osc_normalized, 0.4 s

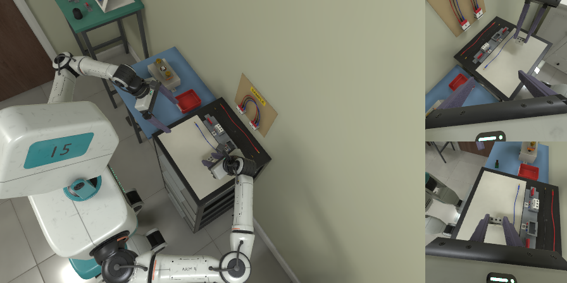R 488 -48 71, -8 57 -82, 99 13 -1, 40. L 441 174 141, 42 -39 -82, -69 -73 0, 128. Base. Camera 191 -350 1128, 30 31 -90, 83 -56 8

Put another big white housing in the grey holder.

[0.121, 0.026, 0.000, 0.005, 0.002, -0.442, 0.52, 0.000, 0.000, 0.000, 0.000, 0.000, 0.000, -1.00, 0.000, 0.000, 0.000]
